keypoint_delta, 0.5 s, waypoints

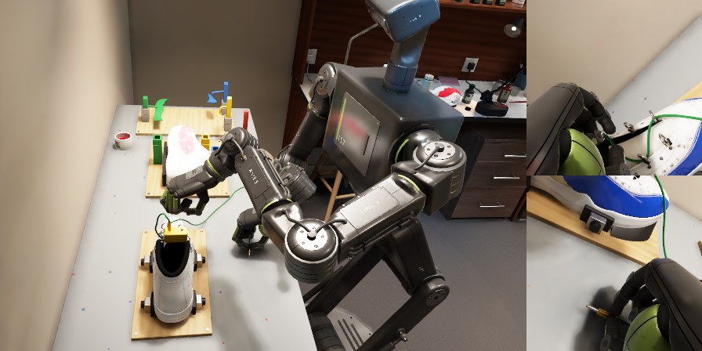R 48 825 868, -4 99 -14, -100 -4 5, 0, tips 17 36 106, 19 53 108, 7 44 65, -10 42 57, -22 41 52. L -117 665 788, -8 98 -17, 99 11 13, 5, tips 18 -32 106, 18 -62 108, 7 -43 74, -10 -40 66, -21 -39 59. Base. Camera 1657, 6 56 83, 99 -11 0

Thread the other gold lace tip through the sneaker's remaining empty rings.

R485435503487499492478495492t501502499i500496498m500500501r501499500l500500500 L501495497504501500495500499t500500500i500499500m500500500r500500500l500500500 B500500500
